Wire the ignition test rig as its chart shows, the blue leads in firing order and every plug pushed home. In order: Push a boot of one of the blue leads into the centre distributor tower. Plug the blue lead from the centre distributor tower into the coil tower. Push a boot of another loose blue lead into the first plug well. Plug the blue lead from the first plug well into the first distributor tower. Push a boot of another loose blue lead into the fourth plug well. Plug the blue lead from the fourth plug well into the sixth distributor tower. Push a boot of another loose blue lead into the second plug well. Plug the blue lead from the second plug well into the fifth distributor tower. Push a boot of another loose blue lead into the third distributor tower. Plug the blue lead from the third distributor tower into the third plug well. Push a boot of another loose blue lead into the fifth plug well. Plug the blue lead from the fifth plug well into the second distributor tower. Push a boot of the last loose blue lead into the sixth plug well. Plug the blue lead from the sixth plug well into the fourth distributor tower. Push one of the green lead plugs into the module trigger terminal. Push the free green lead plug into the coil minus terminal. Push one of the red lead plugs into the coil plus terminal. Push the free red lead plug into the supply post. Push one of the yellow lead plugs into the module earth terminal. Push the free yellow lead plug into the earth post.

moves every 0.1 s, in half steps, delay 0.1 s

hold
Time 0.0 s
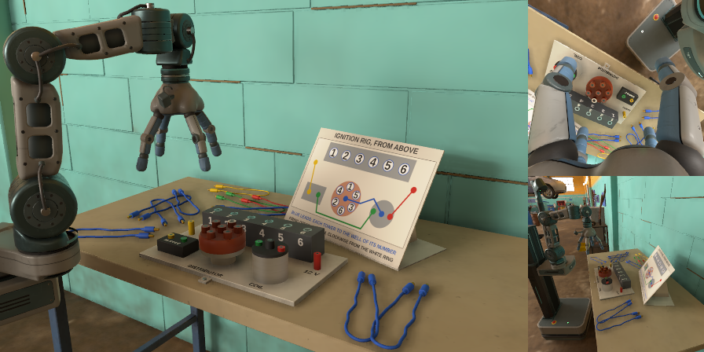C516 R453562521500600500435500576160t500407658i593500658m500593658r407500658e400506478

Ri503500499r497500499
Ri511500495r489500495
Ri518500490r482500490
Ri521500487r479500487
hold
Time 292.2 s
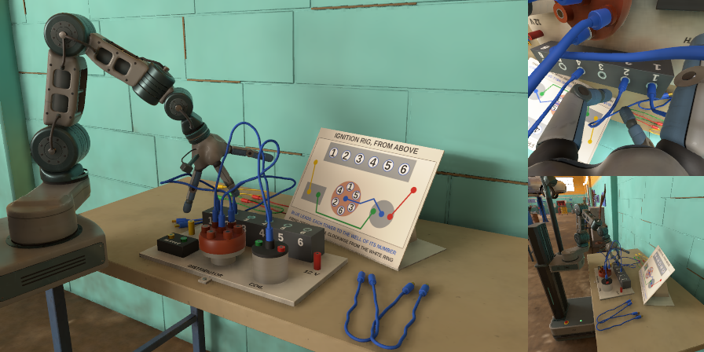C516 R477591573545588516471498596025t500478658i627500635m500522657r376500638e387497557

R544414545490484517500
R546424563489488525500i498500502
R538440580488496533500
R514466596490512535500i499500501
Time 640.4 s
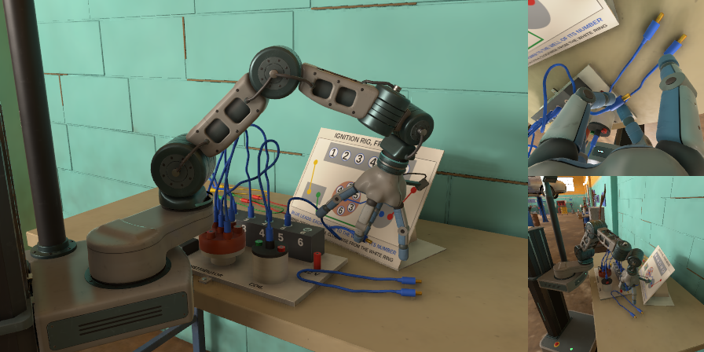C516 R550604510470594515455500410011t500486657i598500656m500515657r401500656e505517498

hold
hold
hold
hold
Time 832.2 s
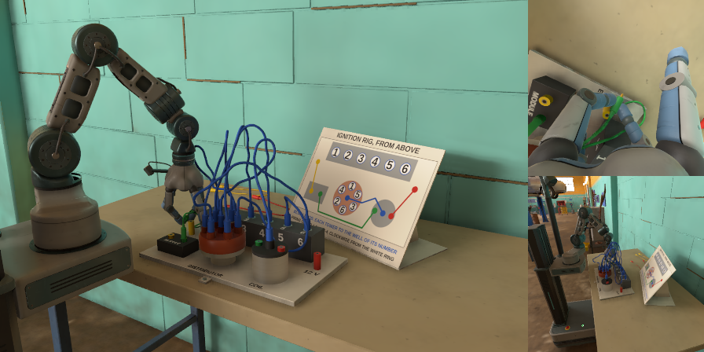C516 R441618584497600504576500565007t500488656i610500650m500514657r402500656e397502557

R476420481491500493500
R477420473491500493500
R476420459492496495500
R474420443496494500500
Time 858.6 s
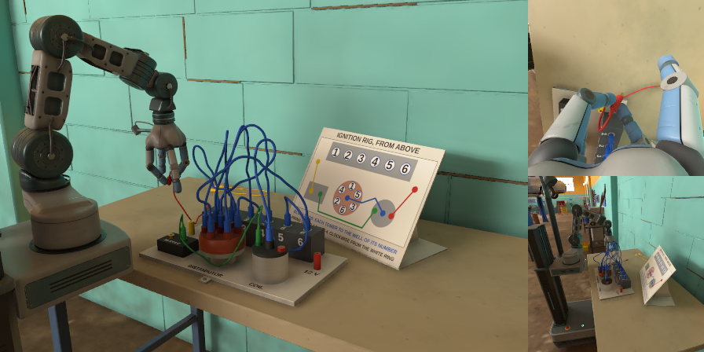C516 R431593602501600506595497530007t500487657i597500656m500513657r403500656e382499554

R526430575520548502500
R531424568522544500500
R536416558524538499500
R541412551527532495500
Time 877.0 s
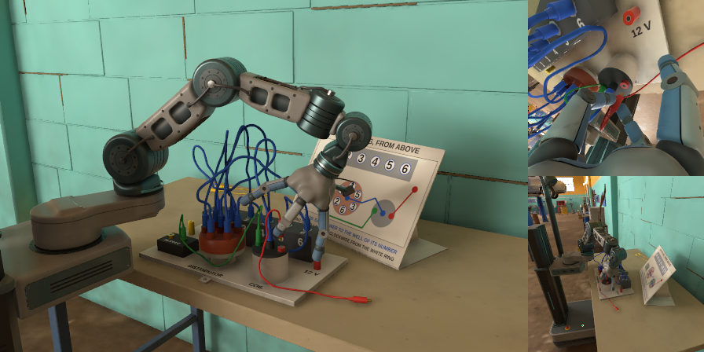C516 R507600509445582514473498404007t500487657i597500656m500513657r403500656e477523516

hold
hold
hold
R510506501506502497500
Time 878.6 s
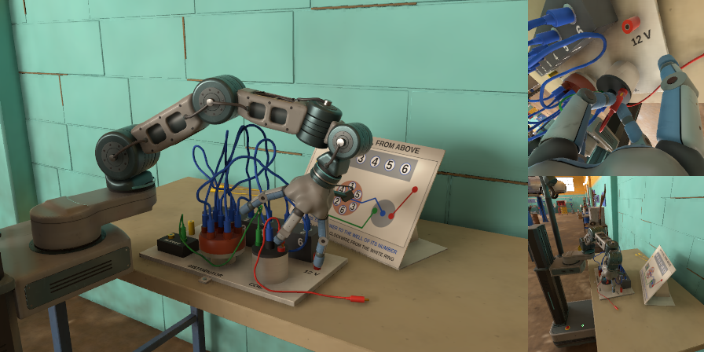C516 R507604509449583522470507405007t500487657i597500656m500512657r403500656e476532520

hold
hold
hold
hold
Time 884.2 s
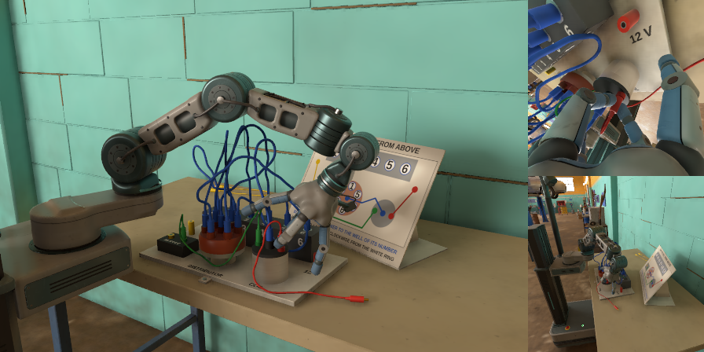C516 R507607509441579518472500404006t500488656i598500655m500512657r402500656e481531517

R500506500
R500498500t500516491m500474484
Rt500506497m500491495
Rt500499500m500501500
Rt500497500m500503500
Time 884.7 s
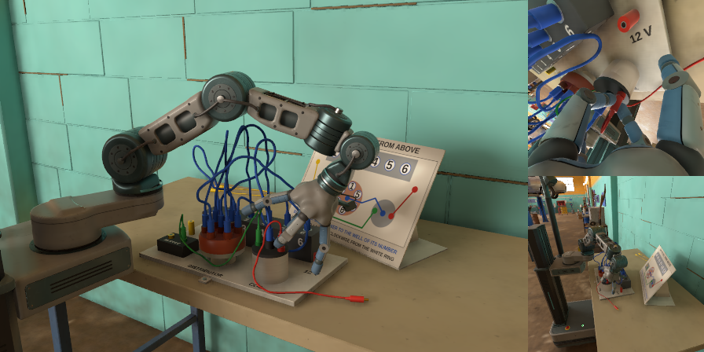C516 R507607509441579517472500404008t500486656i598500655m500513657r402500656e481530517

Rt500495500m500505500
Rt500492500i512500494m500508500r487500493
Ri518500490r485500491
Rt500496501i515500491r485500491
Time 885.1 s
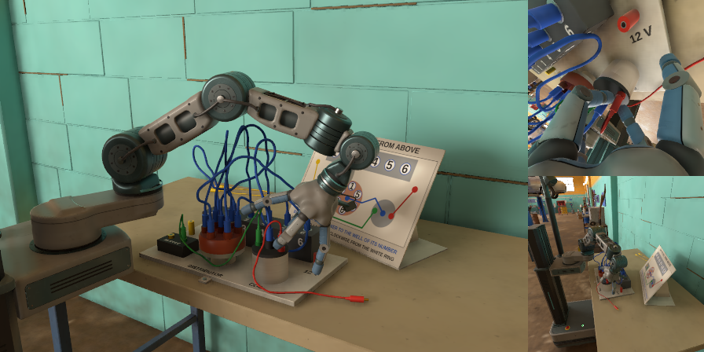C516 R507607509441579518472500404022t500479656i606500651m500520657r394500652e481530517

R500496498t500499501i514500490r488500491
R508484497i511500491r488500491
R517472496i509500493r490500492
R525460493i506500495
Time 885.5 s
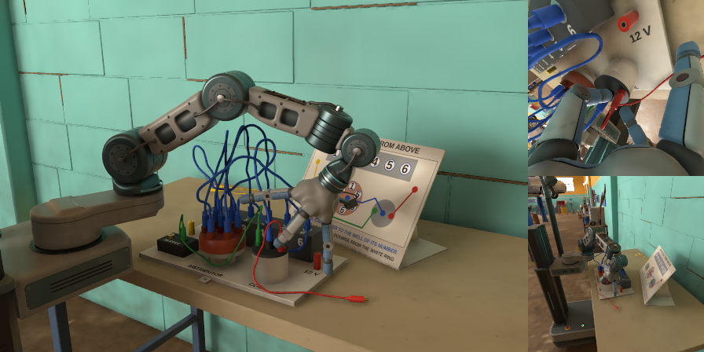C516 R509604509441579517472500404026t500478657i621500641m500522657r380500641e482530516

R533452489498500496500
R550456479496500483500r498500498e507506491
R567468471493500471500r499500499e505506490
R578484464490500463500
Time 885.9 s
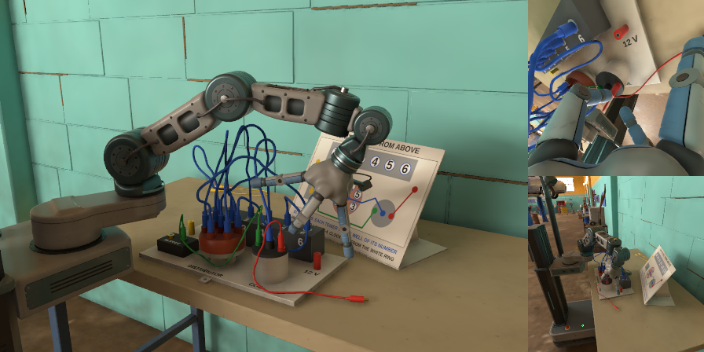C516 R519595504450585515472500404026t500478657i624500638m500522657r376500638e483530514

R583498458486500456500
R581516456487502454500
R575532460488500457500
R566548461488500461500e491536509
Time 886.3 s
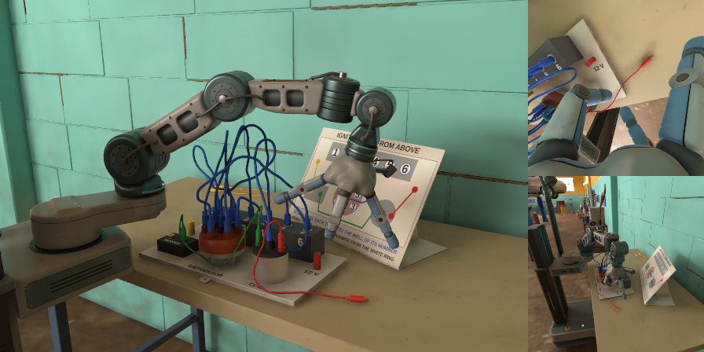C516 R537598495478597507472500404026t500478657i624500638m500522657r376500638e483531513

R558554462490500465500
R543546470491500473500
R530532481494500479500
R517518490
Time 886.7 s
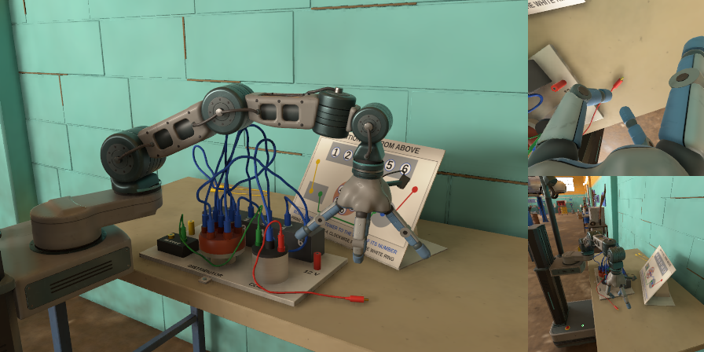C516 R547606489496600501472500404026t500478657i624500638m500522657r376500638e482536513

hold
hold
hold
hold
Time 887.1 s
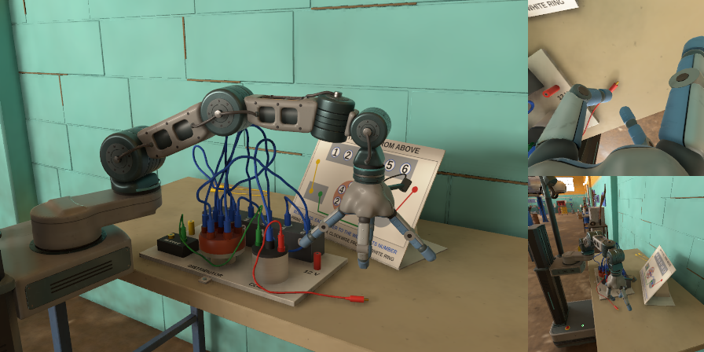C516 R548608489499600501472500404026t500478657i624500638m500522657r376500638e481537513

R496516502500496498500
R494536503500490498500
R489558505498482500500
R489574505498478500500
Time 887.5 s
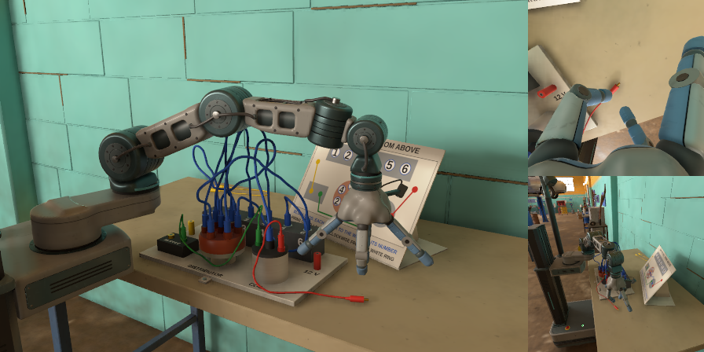C516 R547615489500600500479500402026t500478657i624500638m500522657r376500638e480538514

R489574505498482500500
R492562503498488498500
R496544504
R498530502500498500500
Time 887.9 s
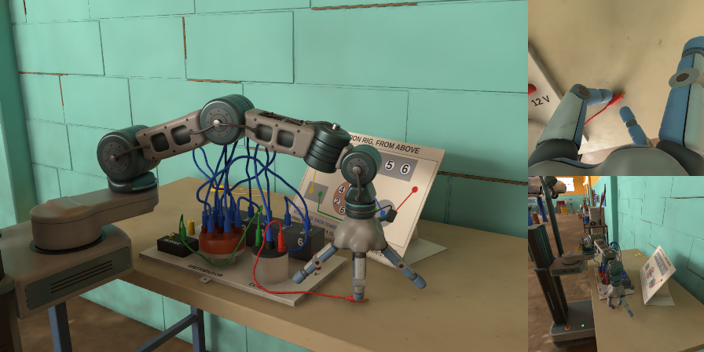C516 R545628490501600500489500401026t500478657i624500638m500522657r376500638e480542514

R500516500
hold
hold
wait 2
R500502498500496500500
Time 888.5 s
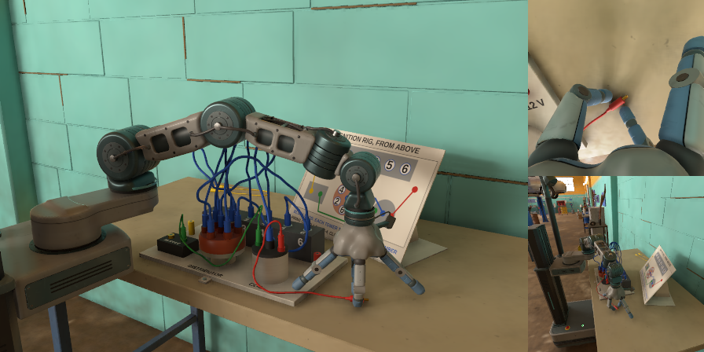C516 R545630490500600500489500401025t500478657i624500638m500522657r376500638e481543514

R498502498500494500500m500500501
hold
hold
hold
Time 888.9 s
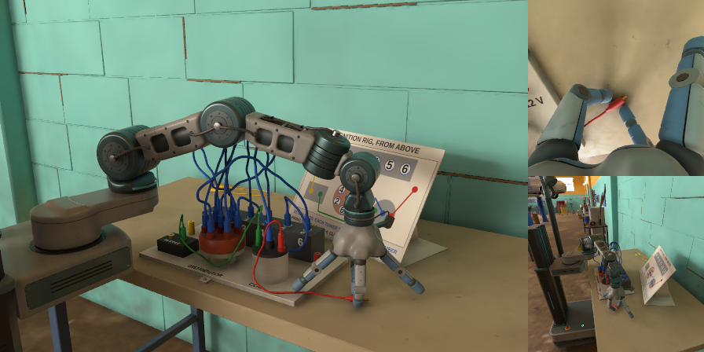C516 R545630490501600500492500400024t500478657i624500638m500521657r376500638e480543514

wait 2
R498504500500508502500
R498504500500516504500t500504500m500495500
R498504500500514504500
R500504498t500505500m500495500
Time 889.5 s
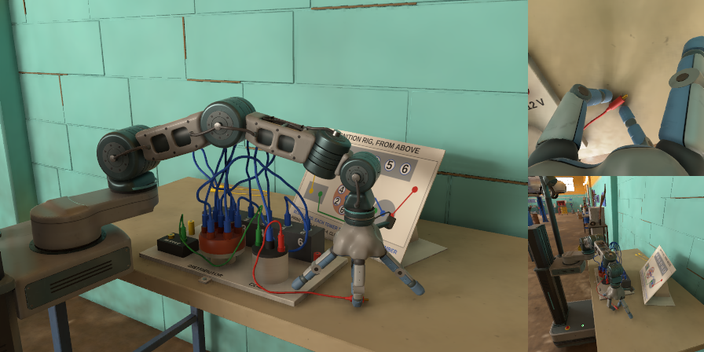C516 R545630490499600500485499401021t500480657i624500638m500519658r376500638e481543514

R500504500t500505500m500495500
Rm500495500
Rt500504500m500495500
Rt500501500m500499500
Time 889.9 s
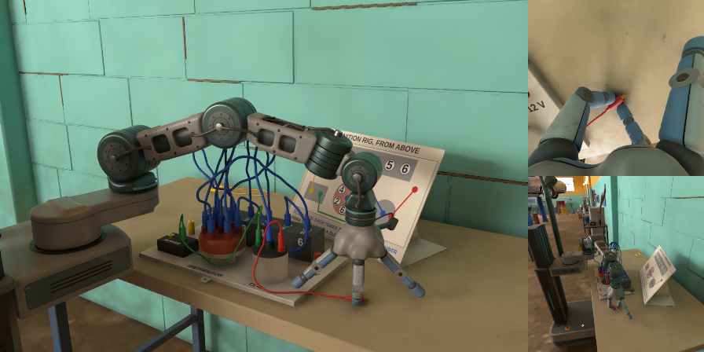C516 R545629489499600499484499401010t500485657i624500638m500514658r376500638e481543514

Rt500503498i499500501m500496497r502500501
Rt500505497i495500504m500493495r506500505
Ri493500506r507500506
Ri493500506m500492497r507500505
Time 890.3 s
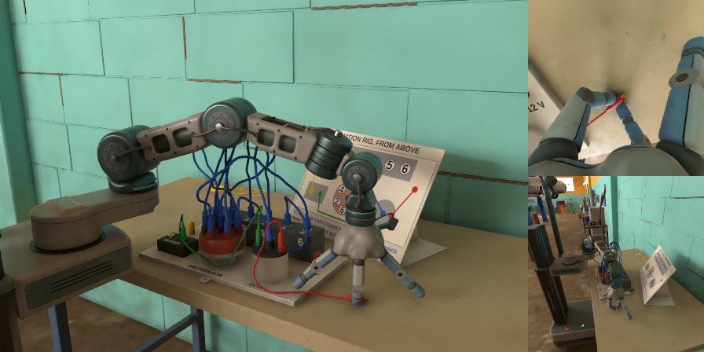C516 R545630489499600499484499401008t500486657i622500640m500513657r379500641e481543514

Ri493500505r507500505
Ri493500505m500493497r507500505
Ri493500505m500493497r506500504
Ri493500505r506500504
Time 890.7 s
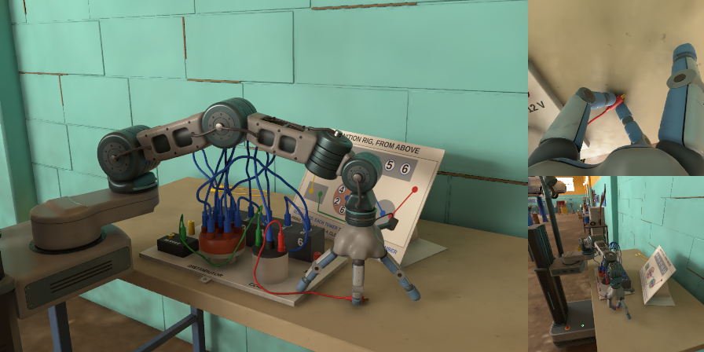C516 R545630489499600499484499401008t500486657i613500647m500513657r386500646e481543514

Ri493500505r507500505
hold
hold
R500498500i499500500r507500505
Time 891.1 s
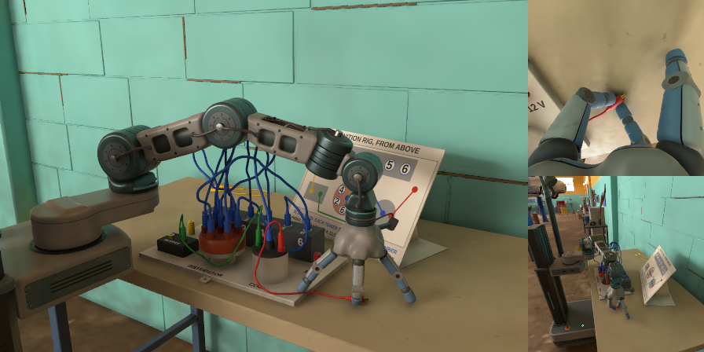C516 R545630489498600500484499401008t500486657i606500652m500513657r387500647e482544514

R500490500
R502478500
R504468502500502498500i497500501r505500503
R507454507500506498500e495488506
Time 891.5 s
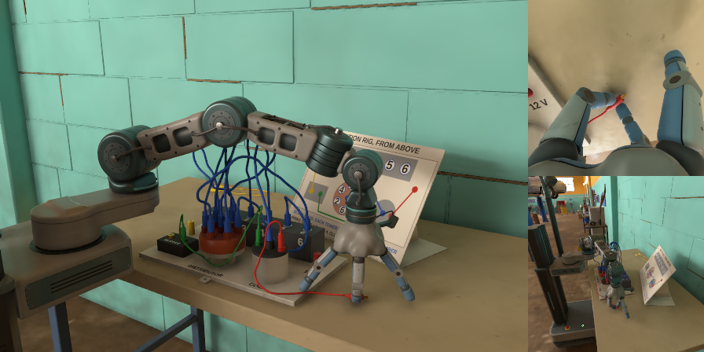C516 R545627490498600500484499401008t500486657i605500652m500513657r393500651e481542514

R511442511500510498500
R510438521500514498500i499500501r503500501
R507442533500518498500
R501456550500524498500
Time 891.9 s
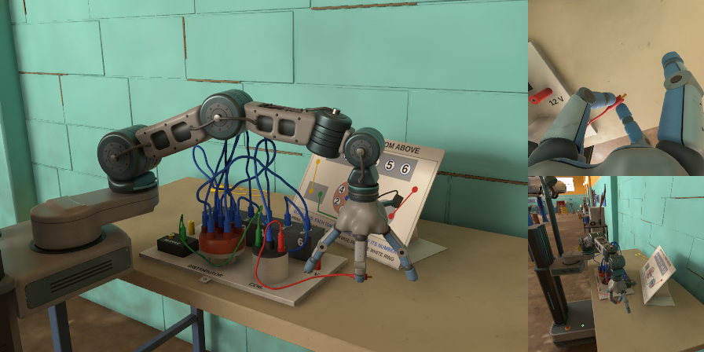C516 R547616492500600500477500403008t500486657i602500653m500513657r395500652e480539516

R494470562500528500500
R487484565500526500500
R483490565500524500500
R474498558500518498500
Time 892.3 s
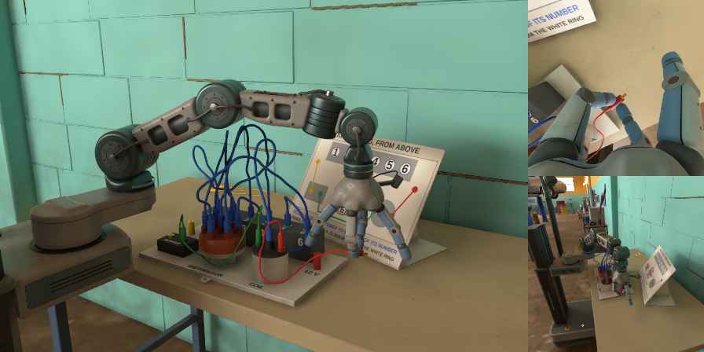C516 R545609506501600500457500410008t500486657i602500654m500513657r398500653e475533525

R467504547498512498500
R464510536498508498500
R463512530498506498500e461490528
R463514526498504498500e459494526
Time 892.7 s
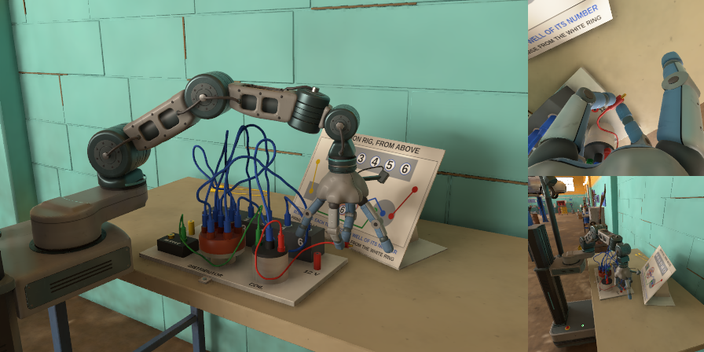C516 R539610515503600499449500414008t500486657i602500654m500513657r398500653e467530532

R463514526496502496500
R463514526496502496500
R463514526498504498500
R472518519498502498500
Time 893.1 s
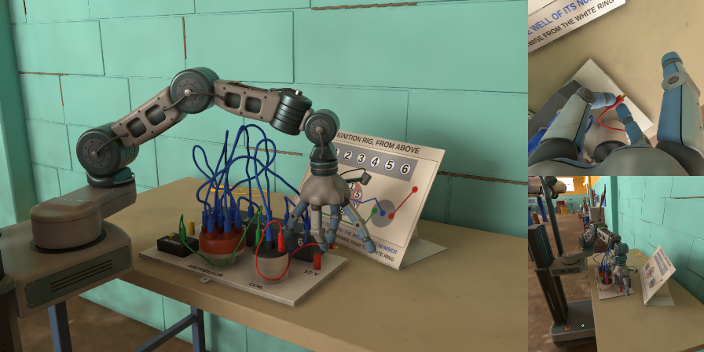C516 R531613521506600497447500415008t500486657i602500654m500513657r398500653e459527537

R485520508
R496514504
hold
hold
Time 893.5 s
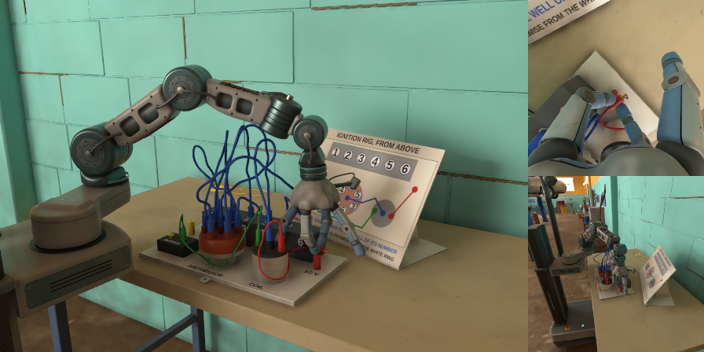C516 R528617523507600496447500415008t500486657i602500654m500513657r397500653e457527538

R498500500
hold
R500500500
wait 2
R500504498
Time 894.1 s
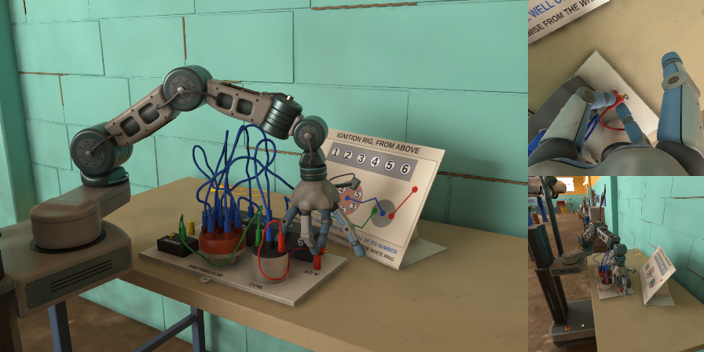C516 R528617523506600496447500415008t500486657i602500654m500513657r397500653e457527538

R498506498t500503499i501500499m500495497r499500500
R498508498t500502499i504500498m500496498r496500498
R498508498500502502500i506500496m500497499r494500497
R500508496508502515500t500502499i508500495m500498499r492500496
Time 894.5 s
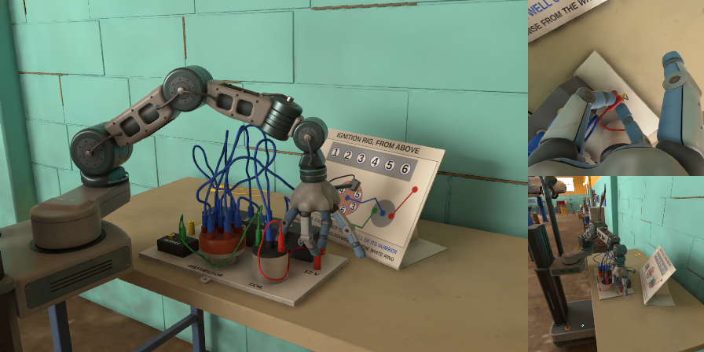C516 R528617522506600496447500415008t500485657i605500652m500513657r395500652e458528538

R502508496514500524500t500502500i508500495m500499500r492500495
R502508496505500507500t500501500i508500495r493500495
R498504500492500485500i506500496r494500495
R492498503490500483500i505500496r493500494
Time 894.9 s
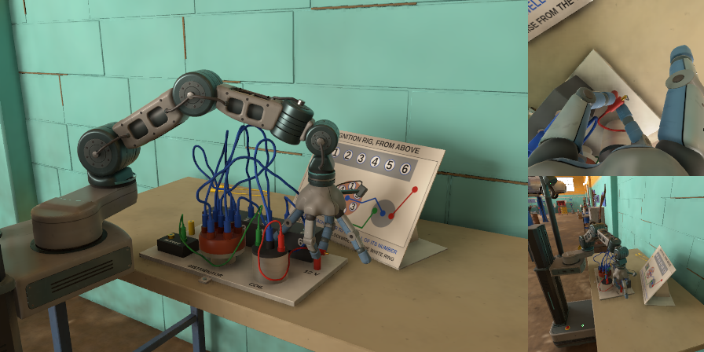C516 R528618522503600499446500416010t500485657i614500646m500514658r386500646e460529536

Rr494500495
Ri503500498
Ri502500498r500500499
Rt500503499m500496498r501500500
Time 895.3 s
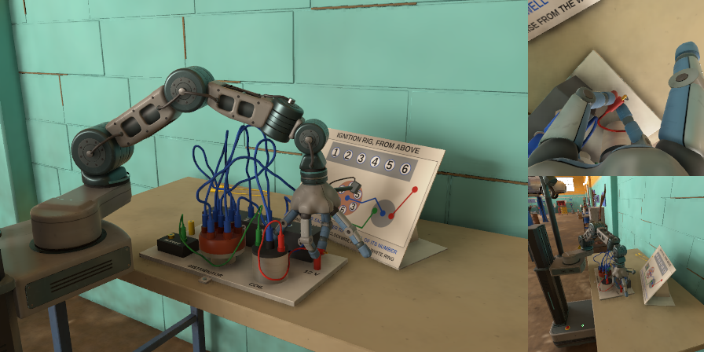C516 R528618522506600497446500416010t500485657i618500643m500514658r380500642e458528538

Rt500506498m500491496r503500502
Rt500509496i498500502m500487493r505500504
R504498496t500509495i495500504m500486492r505500504
R511498493t500509495i493500505r507500505
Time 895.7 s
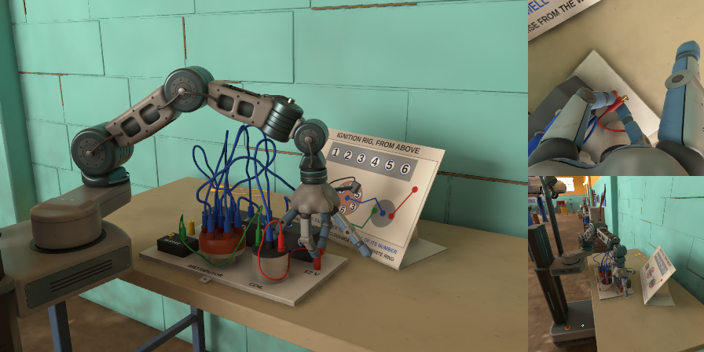C516 R528618522506600496446500416007t500486657i617500644m500512657r385500645e458528537

R513498491i494500505r507500505
R515500494i494500504r507500505
R515500492i493500504r507500504
R515502490i496500503r507500504
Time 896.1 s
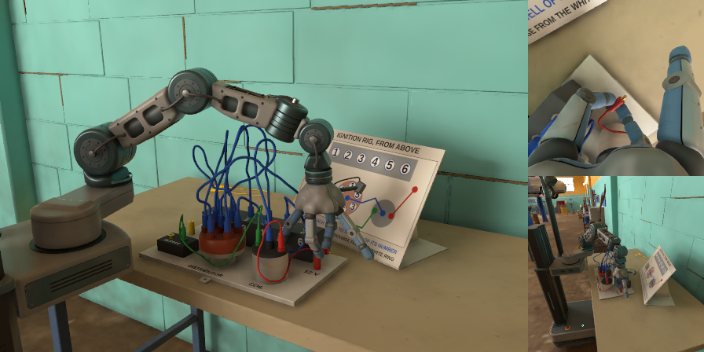C516 R531618520505600496446500416007t500486657i609500650m500512657r392500650e461529536

R513504491i495500503r508500504
R511508493i494500503r507500504
R506512497i498500501r506500503
R502514500i497500501
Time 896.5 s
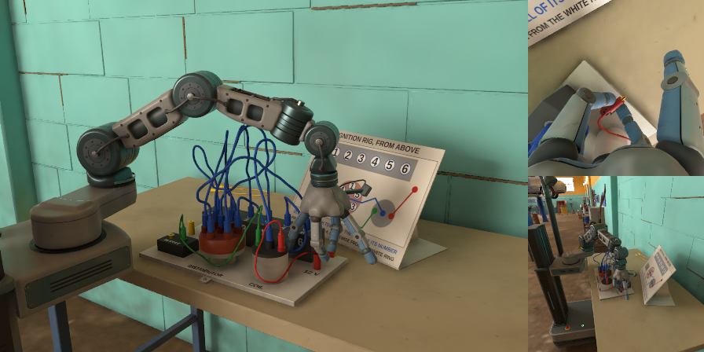C516 R533620518505600497446500416007t500486657i603500653m500512657r400500655e463531535

R498516502i496500502
R496518504
R491516505i495500502
R491514507
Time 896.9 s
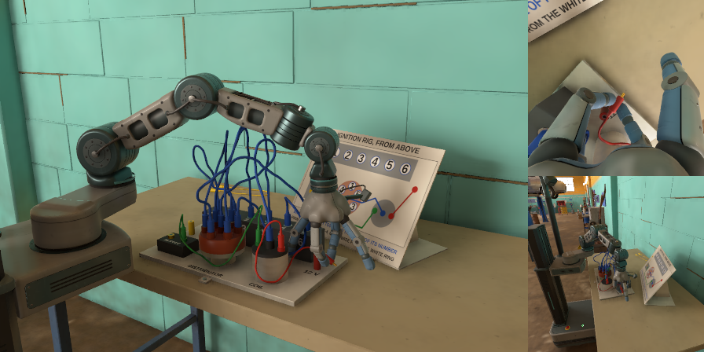C516 R532623519505600497446500416007t500486657i600500655m500513657r402500655e463532535

R493508505
hold
hold
Rt500509495m500485492e496508502
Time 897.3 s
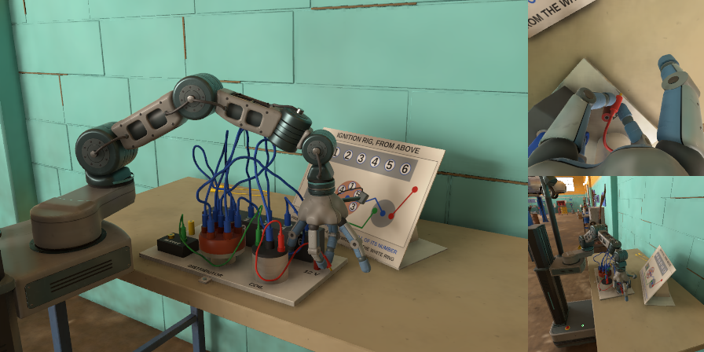C516 R532624520506600497446500416007t500486657i597500656m500513657r402500655e463532536

Rt500510495m500484491
R500500500e487538507
hold
Re481556508
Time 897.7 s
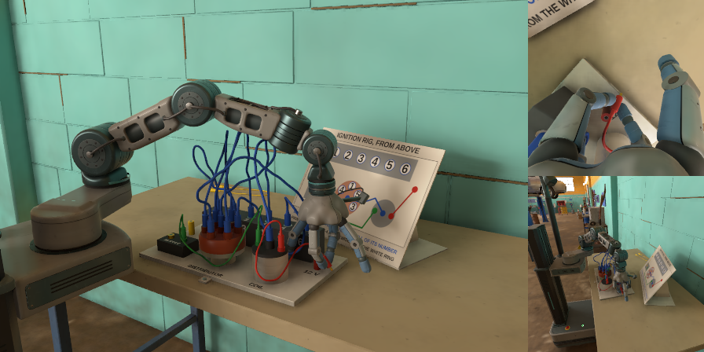C516 R532624520506600497446500416007t500487657i597500656m500513657r402500655e461537536

hold
hold
hold
hold
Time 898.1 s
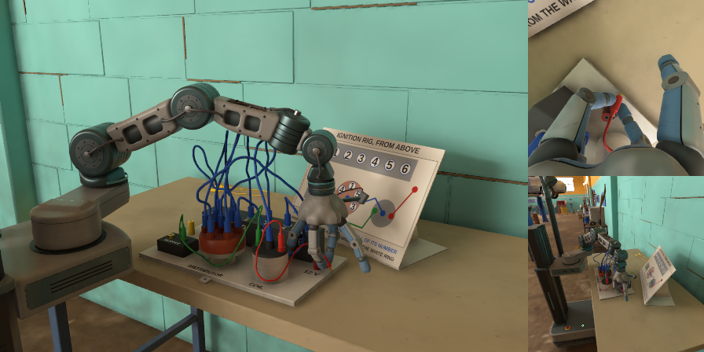C516 R532624520506600496446500416007t500487657i597500656m500513657r402500655e461537536

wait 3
Re477586508
Re477584508
Re477582508
Re477580508
R502496500
R506488497
R511474495505498509500
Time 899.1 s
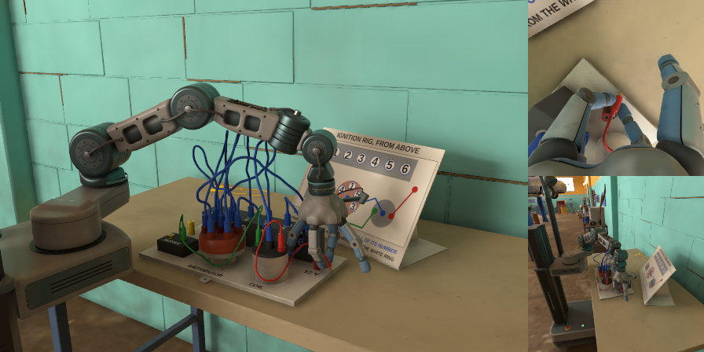C516 R532623520506600497446500416007t500487657i597500656m500513657r402500655e461537536

R511458495516498524500
R508450499524498541500
R498452502531498552500e619454380
R485462505532496556500
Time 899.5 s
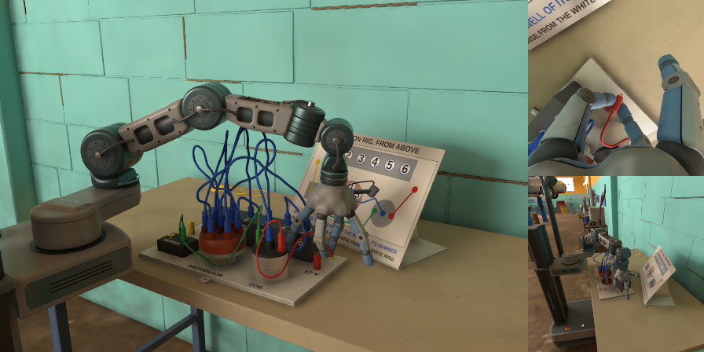C516 R534615520486599508448499415007t500487657i597500656m500513657r402500656e477535525

R467472507538496558500e618472293
R451488505538496558500e578494333
R442510496533498552500e539518379
R454516495526498543500e511520431
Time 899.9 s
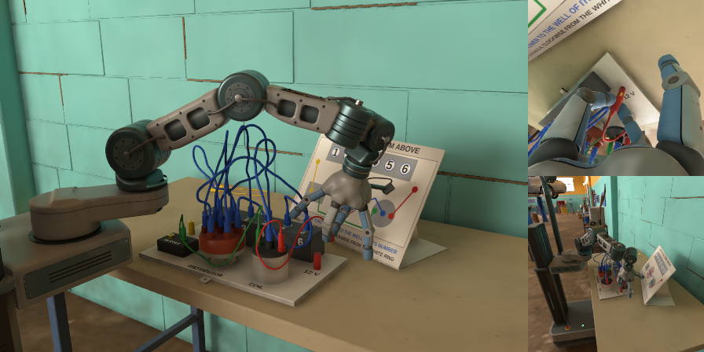C516 R532610523466592520450500414007t500487657i597500656m500513657r403500656e493531501

R486506503e498512478
Re494508495
Re494508497
Re496508498
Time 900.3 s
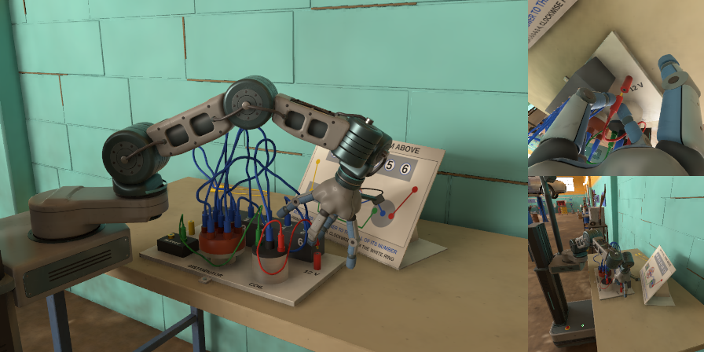C516 R527612523461589525449502414007t500487657i597500656m500513657r403500656e493531499

Re496508500
R510500503507496525500e496508502
Re496508502
Re496508502
Re496508502
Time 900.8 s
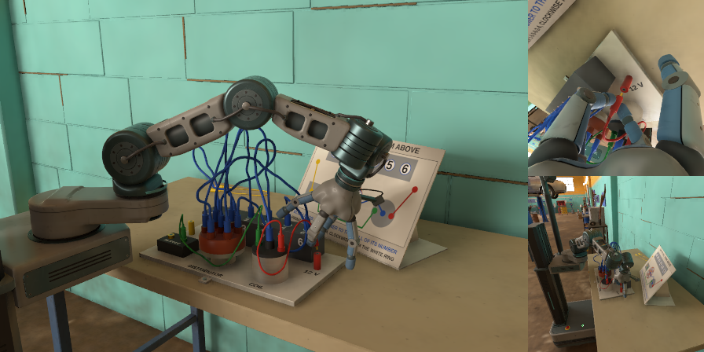C516 R526612523461588526449503414007t500487657i597500656m500513657r403500656e493531498

Re496508502
Re496508502
Re500504500
Re500504500
R502500502500500500500e498492504
R504498502496498498500e488474515
R504498502494494495500e486462523
R502500500492494495500
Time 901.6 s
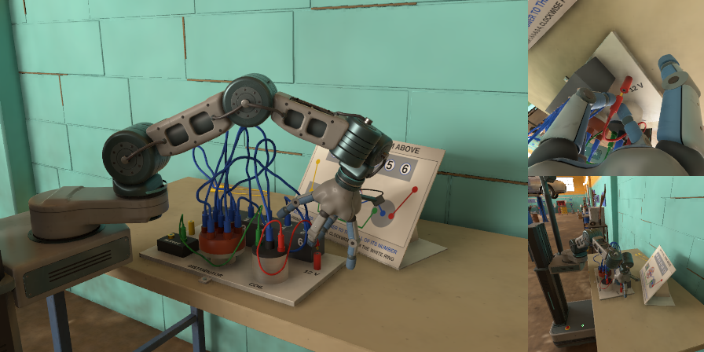C516 R527612523462589524450502413007t500487657i597500656m500513657r403500656e491527501

R504502498492496497500
hold
R502500500498498498500
hold
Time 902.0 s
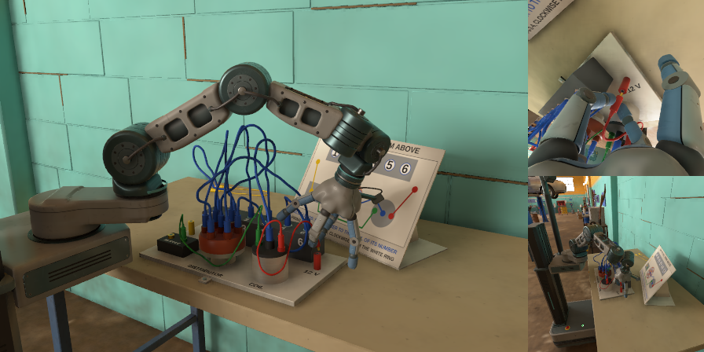C516 R527612523462590520452500412007t500487657i597500656m500513657r403500656e490525503

R500498500
hold
hold
hold
R500504500
